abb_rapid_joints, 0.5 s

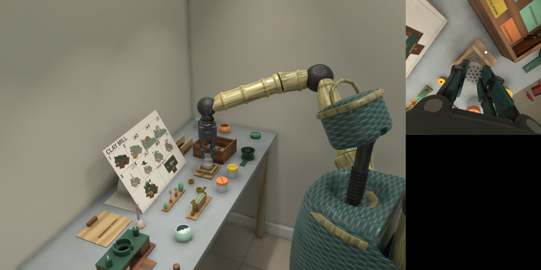R joints 133 37 45 98 122 72 -93, 769 -226 104, 1 0 -100, -71 -71 -1, 28. Torso joints 395. Camera -163 896 956, 58 -67 -46, -77 -64 -2
MoveAbsJ [133.2,37.0,44.9,97.7,122.0,72.2,-92.9], vmax, fine, tool0;
g_MoveTo 28.0;
Set_torso [394.6];

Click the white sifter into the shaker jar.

MoveAbsJ [132.5,37.0,44.7,97.9,121.6,71.5,-92.8], vmax, fine, tool0;
